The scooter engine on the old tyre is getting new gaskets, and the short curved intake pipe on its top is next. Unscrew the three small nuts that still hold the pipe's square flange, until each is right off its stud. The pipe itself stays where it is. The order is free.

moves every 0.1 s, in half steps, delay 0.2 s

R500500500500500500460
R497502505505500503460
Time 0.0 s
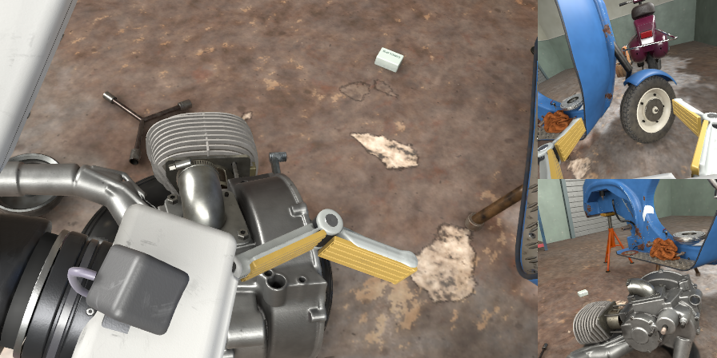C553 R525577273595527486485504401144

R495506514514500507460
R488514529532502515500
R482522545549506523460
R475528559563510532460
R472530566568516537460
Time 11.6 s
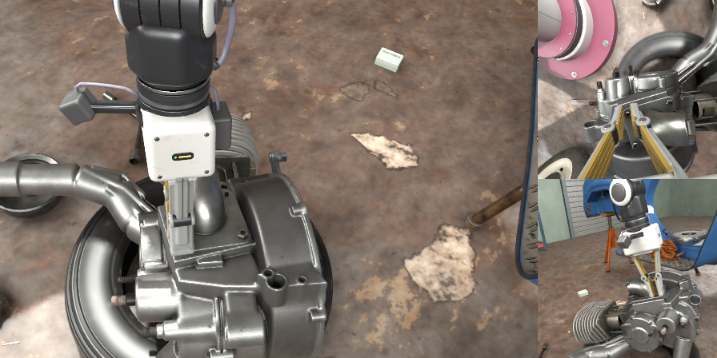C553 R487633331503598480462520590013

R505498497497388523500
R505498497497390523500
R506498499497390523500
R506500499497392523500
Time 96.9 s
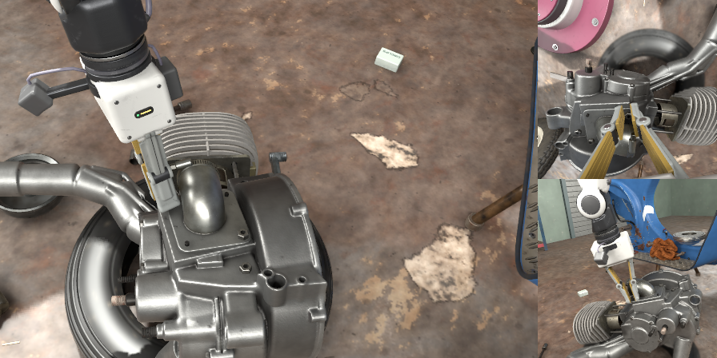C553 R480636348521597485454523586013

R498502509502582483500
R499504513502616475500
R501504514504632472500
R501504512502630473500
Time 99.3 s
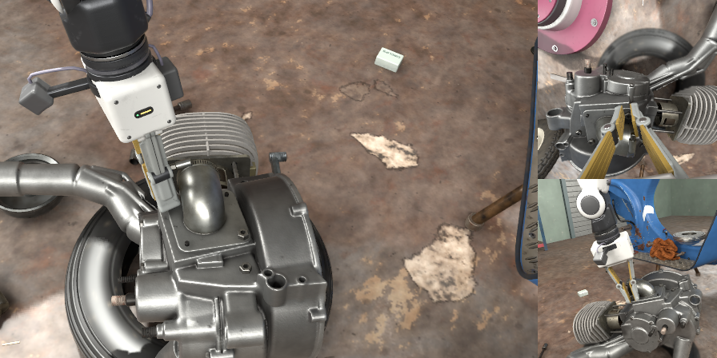C553 R480636348521597484460523589020

R499504513500632473500
R501504512500630473500
R500502510501616477489
R501502506500576484500
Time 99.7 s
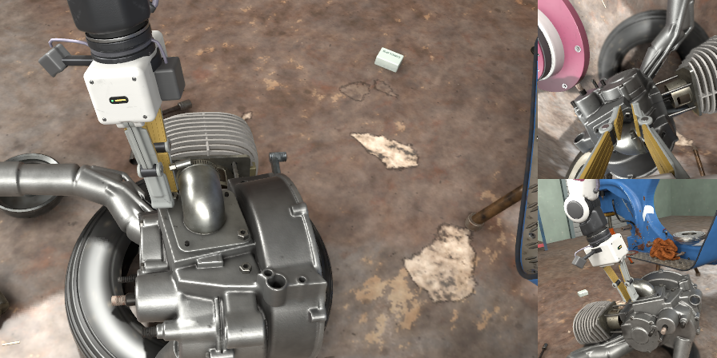C553 R480637350519594471527524593018

R501500504501530494500
R498500499501470506500
R494498493500422516500
R495496489498384525500
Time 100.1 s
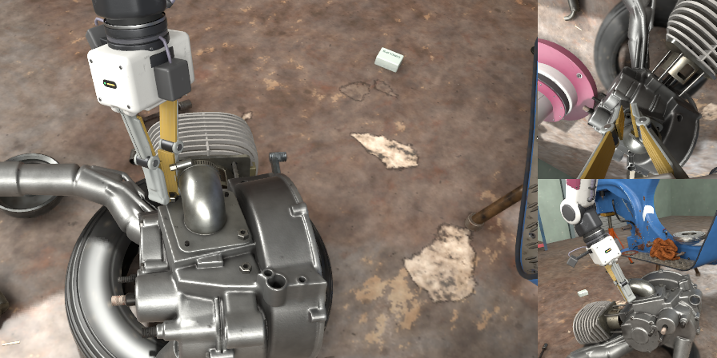C553 R480637351515593465554521581013

R495494489494366528500
R499492488494366528500
R500490490496382526500
R501492494496420517500
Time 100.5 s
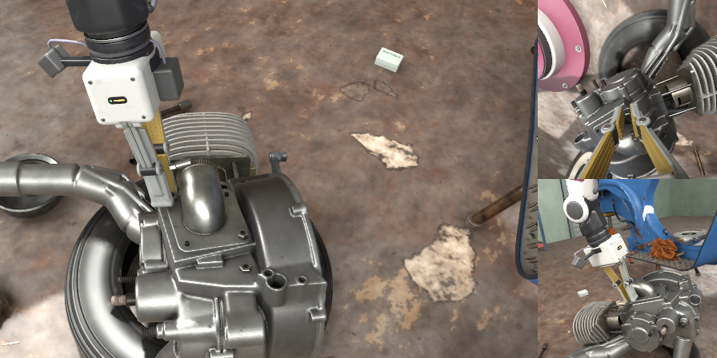C553 R479636349522595478488525596013

R499492496496458509500
hold
hold
R498494500500500500500
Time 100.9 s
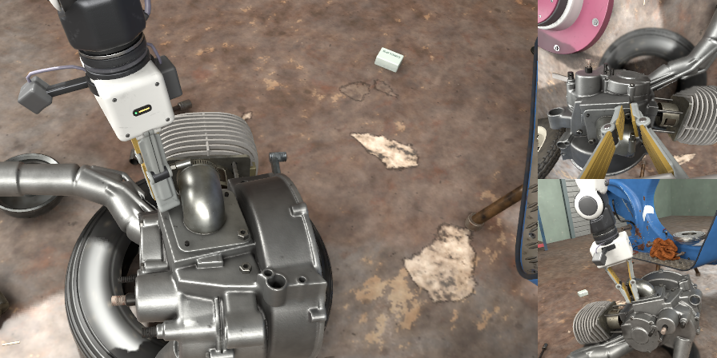C553 R480636348522596484454525585013

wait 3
R498496500500504500510
R498500500500514498505
R497500505502546491500
R496502509502582483500
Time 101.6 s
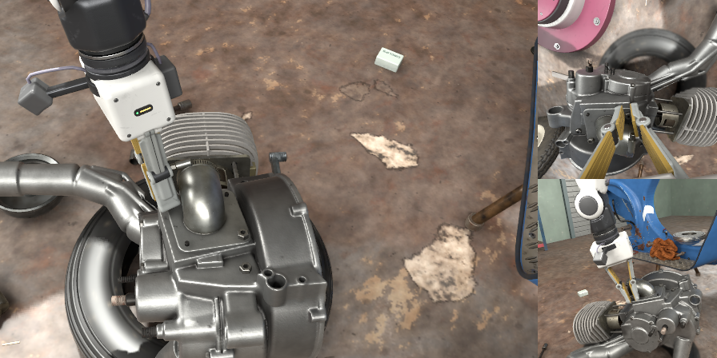C553 R480636348521596484454525585013

R498504511504616474500
R499504513504632472500
R500504510504632472500
R503502512503616477489
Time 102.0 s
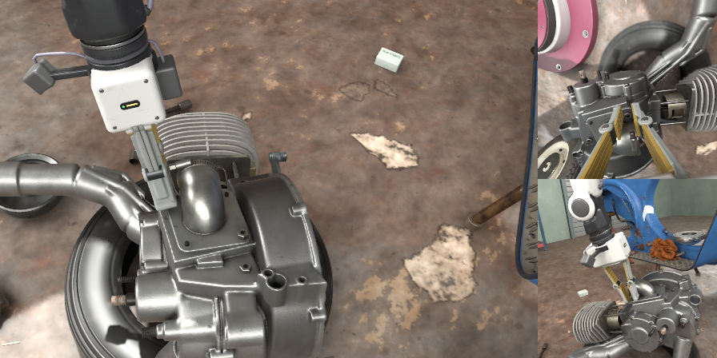C553 R480636350521595475498526597018

R501502506502576483500
R500502502501530494500
R498500499499472504500
R496498493498426517500
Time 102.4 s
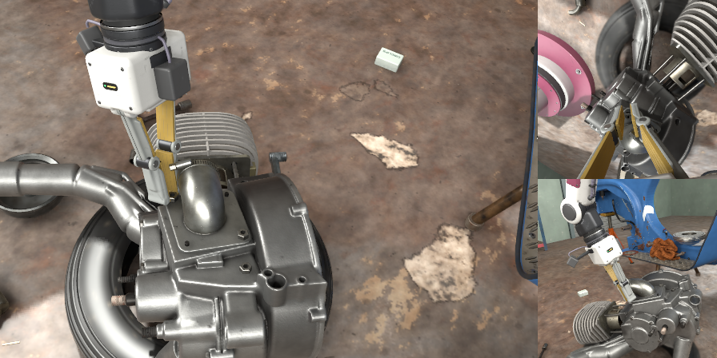C553 R480637351515593465556521580013

R495496489497388523500
R497494488497370530500
R499492488496368528500
R502492489496380526500
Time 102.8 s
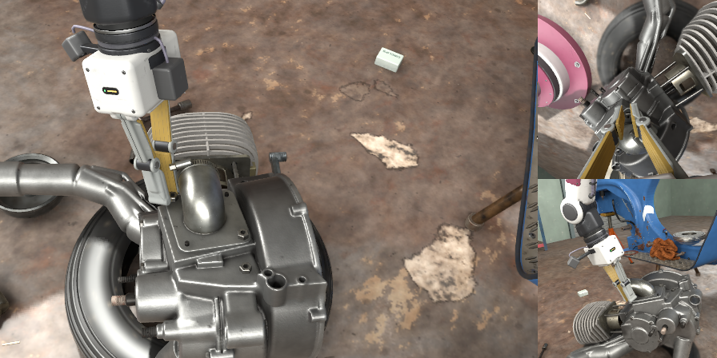C553 R479637350520594472520524595013

R501492494496416517500
R499492496496452509500
hold
R498494500
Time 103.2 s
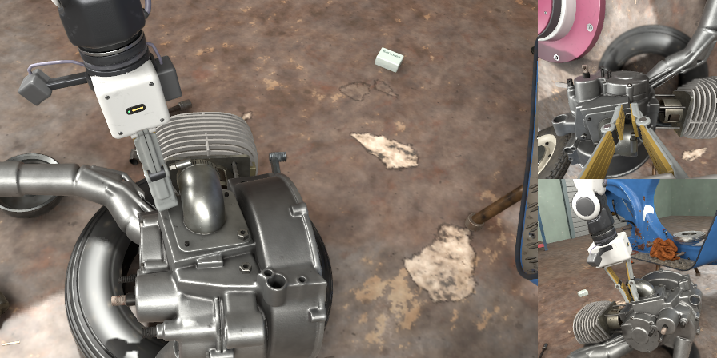C553 R480636348521596483457524587013

hold
R498494500500502500500
hold
R498496500500504500510
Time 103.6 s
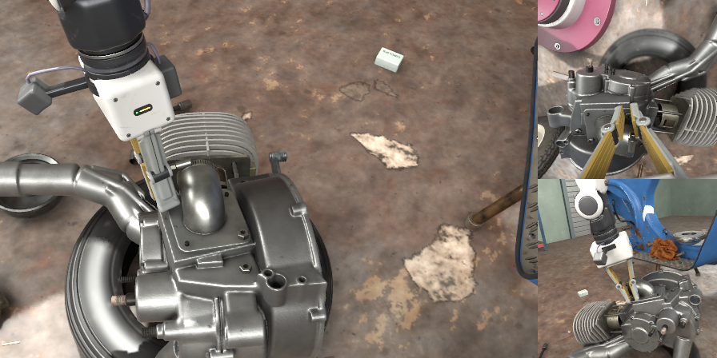C553 R480636348521596484453525585013

R498498500500506500505
R499500502501524496500
R497504507501560487500
R498506509503598479500
R499504513504624472500
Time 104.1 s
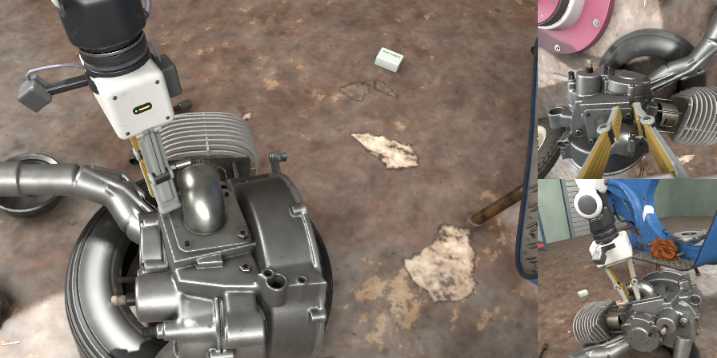C553 R480636348521596483459525588023

R501504512504632472500
R503502512504628472500
R502502508503602479489
hold
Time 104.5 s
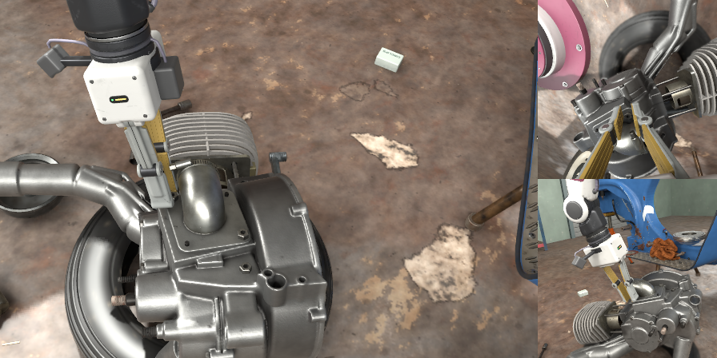C553 R480637350519594470525524594018

R500500500501506498500
R497500497498452511500
R496498493498410519500
R495496489496378526500
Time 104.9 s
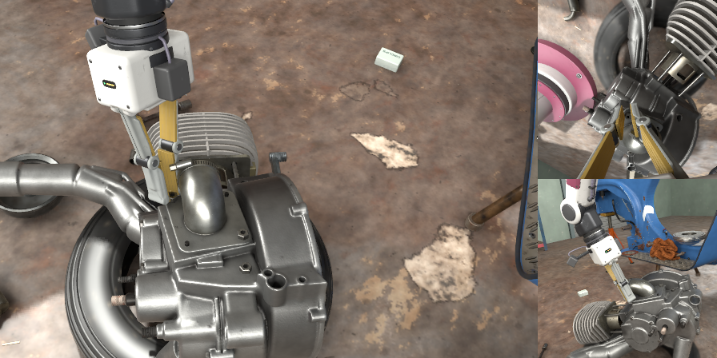C553 R480637351516593466555521581013

R497494488496368528500
R499492488494370528500
R500492490495392524500
R501492494495430515500
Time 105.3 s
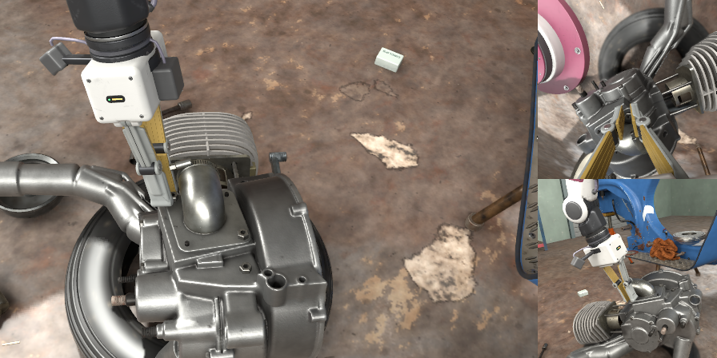C553 R479636349522595477492525597013

hold
hold
hold
hold
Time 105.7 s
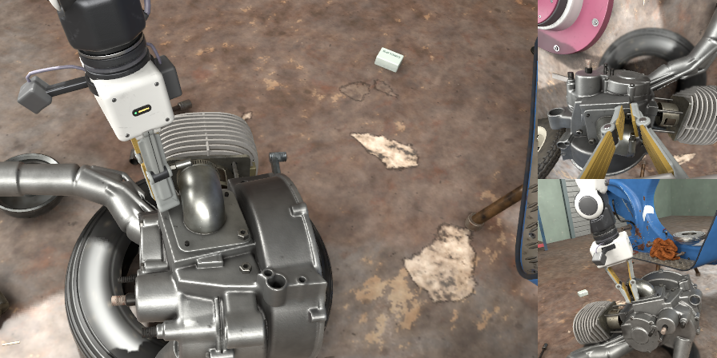C553 R480636348521596484454525585013

R498498500500504500510
R498500500500514498505
R497502505502546489500
R498502509502582483500
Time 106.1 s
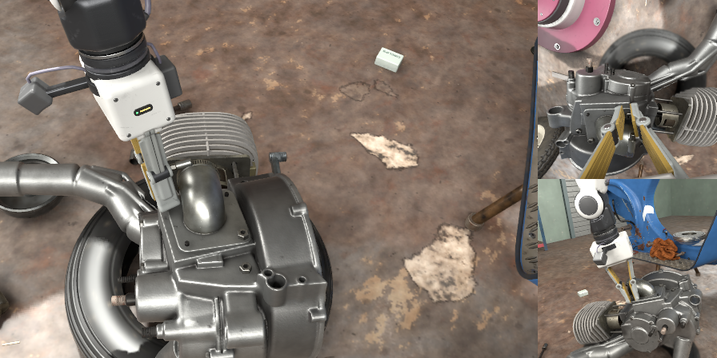C553 R480636348521596484455525586014

R499504513502616475500
R501504514504632472500
R501504512504632472500
R502502510505616476489
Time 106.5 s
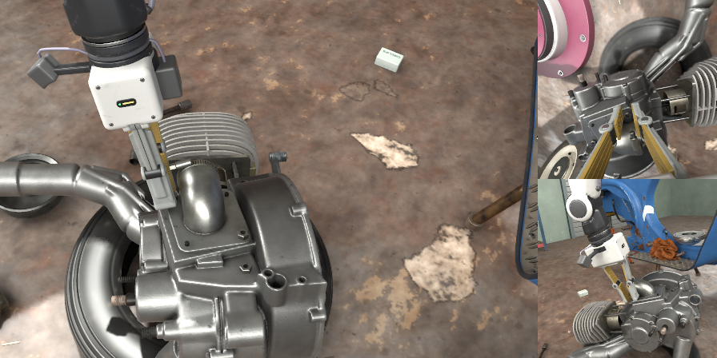C553 R480636350521594473508526596018

R501502506503576485500
R501500504503530493500
R498500499499472504500
R494498493499426515500
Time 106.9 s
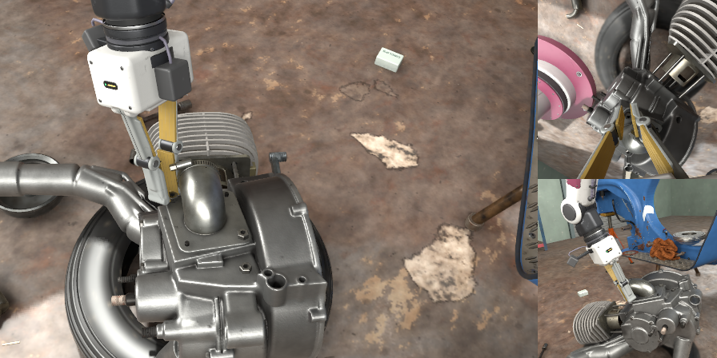C553 R480637351515593465557521580013

R496496491497388523500
R495494489497368530500
R497492488495368530500
R500492490494380526500
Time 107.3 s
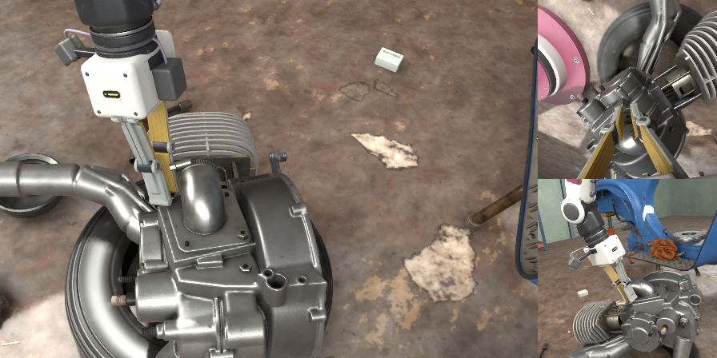C553 R480637350521594474510525596013

R500492492496416517500
R499492496496452511500
hold
hold
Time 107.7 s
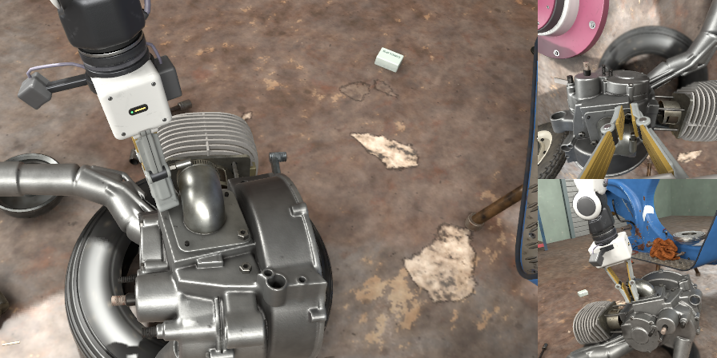C553 R480636348522596484456524586013

hold
hold
R498496500500504498510
R498500500500512498505
R497502505502544489500
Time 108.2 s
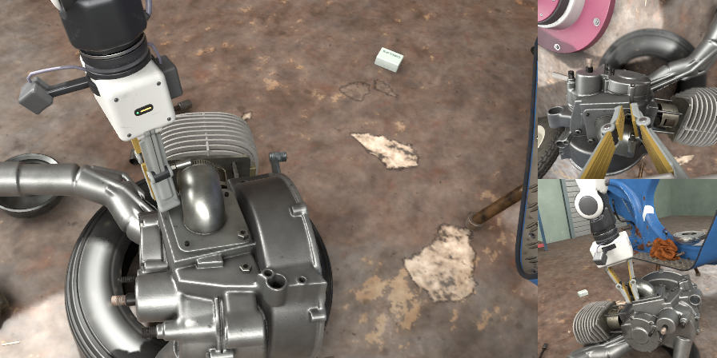C553 R480636348521596484454525585013

R498502509502582483500
R498504511502616475500
R501504512504632472500
R501504512504630472500
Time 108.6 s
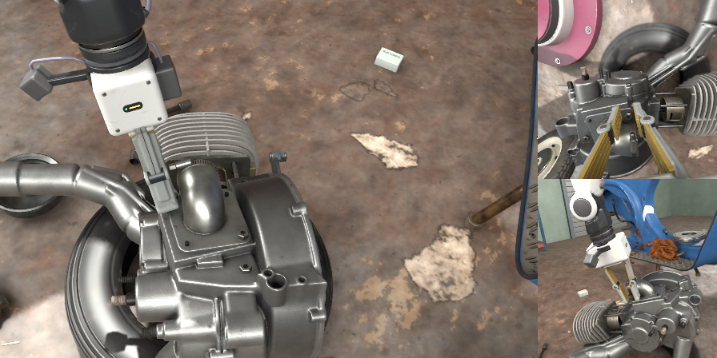C553 R480636349522595477489526596018

R502502510505616476489
R501502506503576485500
R501500504503530493500
R498500499499472506500
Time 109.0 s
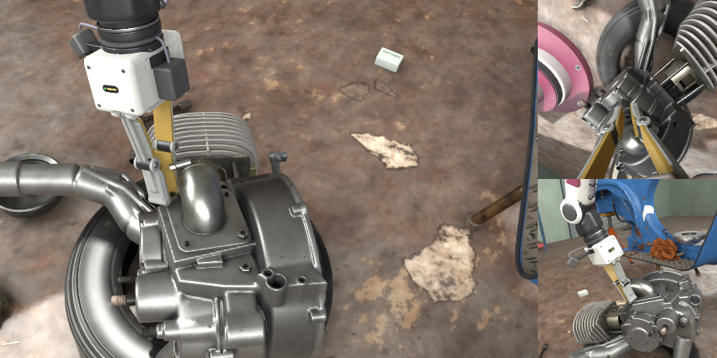C553 R480637351515593466554521582013

R495498495499426515500
R496496491497388523500
R495494489496368528500
R499492488495366530500
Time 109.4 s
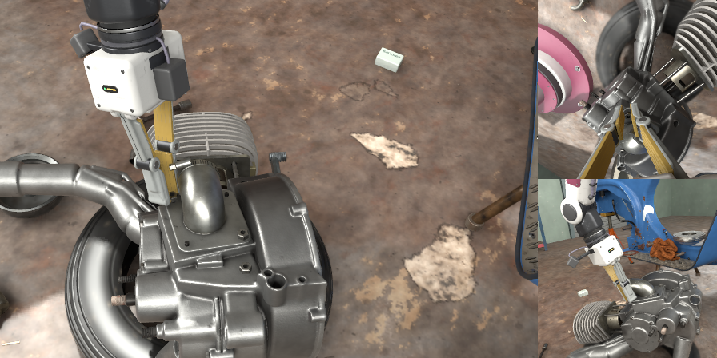C553 R480637350519593470529523593013

R500490490494378526500
R501492494496414519500
R499492496
hold
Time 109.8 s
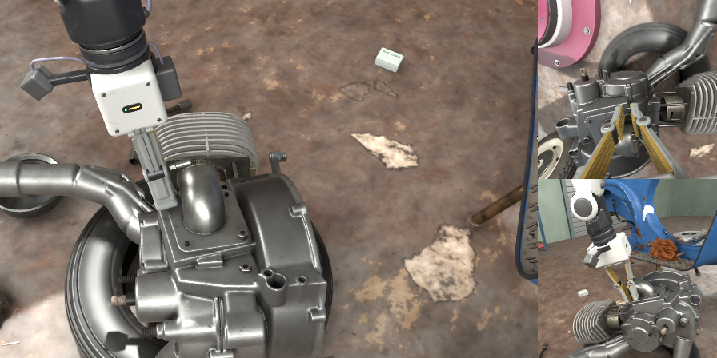C553 R480636348522596483460525589013

R498494500498496500500
hold
hold
hold
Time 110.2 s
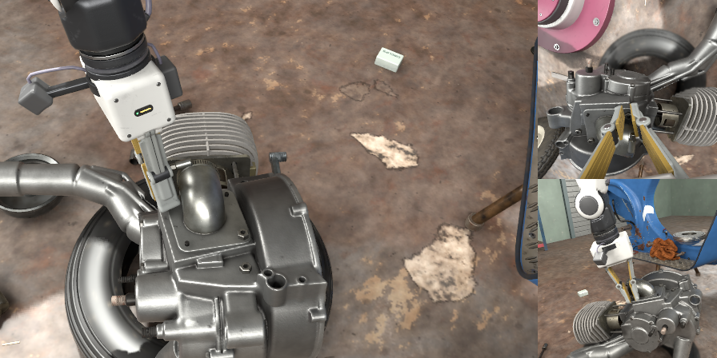C553 R480636348521596484454525585013

R498496500500504500510
R498500500501512498505
R497500505502546489500
R498502509502582483500
R499502513502616475500
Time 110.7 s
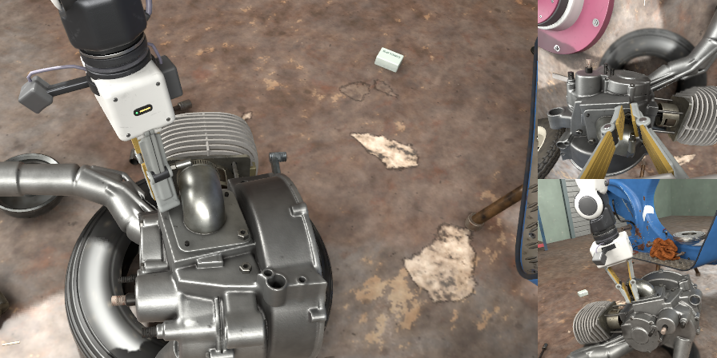C553 R480636348522596483460525588013

R499504513504632472500
R500504510504630472500
R502504510505616476489
R501502506503576485500
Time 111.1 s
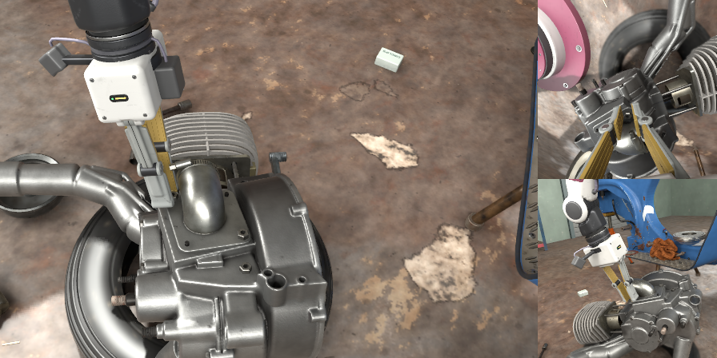C553 R480637350519593470527524593018

R500500502503530493500
R498500499499470506500
R496498493498422517500
R495496489498384525500
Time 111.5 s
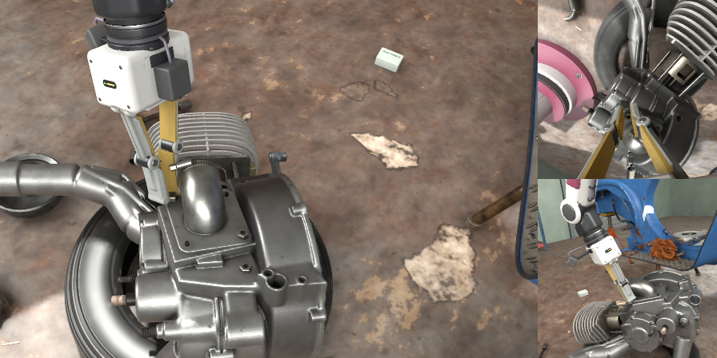C553 R480637351516593466554521582013

R497494488496366528500
R499492488494368528500
R500492490496382526500
R500494492496418517500
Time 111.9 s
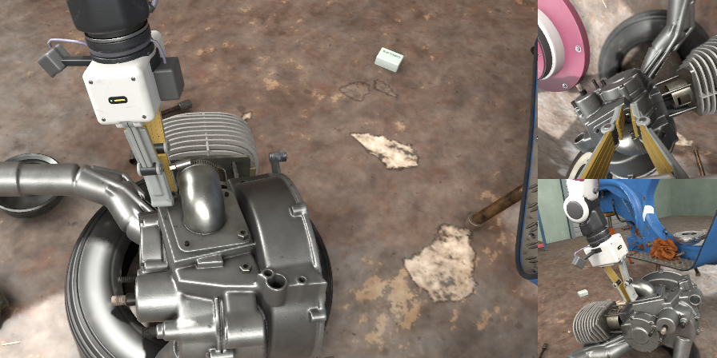C553 R480636349521595476498525597013

hold
hold
hold
hold
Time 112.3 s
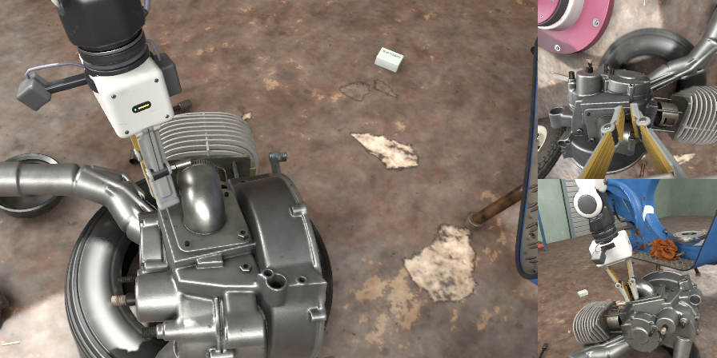C553 R480635348522596484454525585013

R498496499500500502500
R495494497500498502500
R493488487500488508500
R493482477497476513500
R498480464492460520500
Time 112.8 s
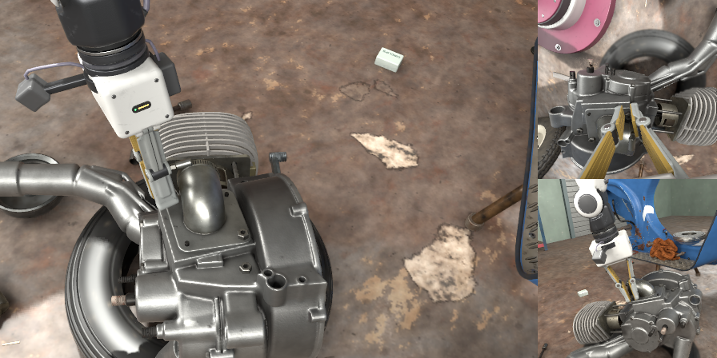C553 R479635348521596484453524585013

R505480454489446525500
R512482448488436527500
R516484445486430526500
R520486444486426526500
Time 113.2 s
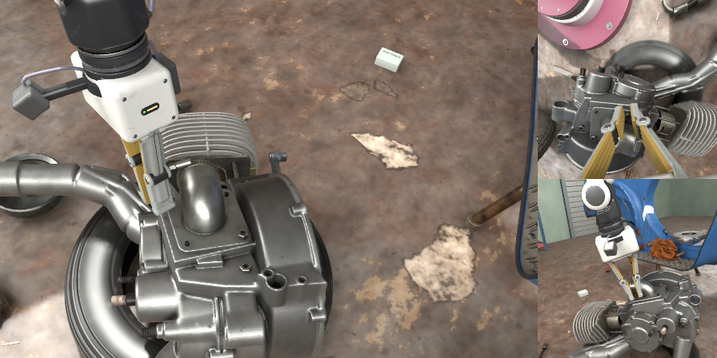C553 R479632342514598484433521571013

R526488443485416524500
R533490441488408526500
R538494442489402523500
R541500445491406523500
